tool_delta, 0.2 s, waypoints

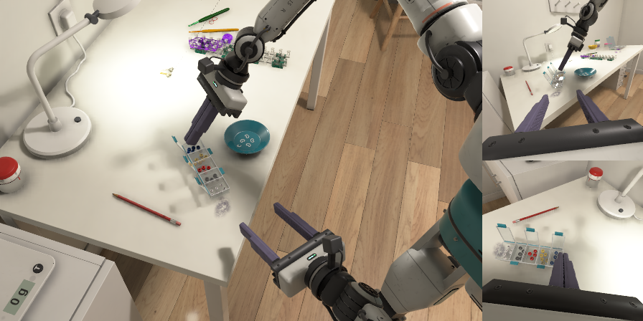R -118 795 702, -51 82 -26, -46 0 89, 0. L 39 779 472, -54 29 79, 83 0 56, 71. Camera 1578, 0 78 62, 100 0 0

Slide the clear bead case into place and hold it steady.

R493464498507500491499 L488500517500500500500
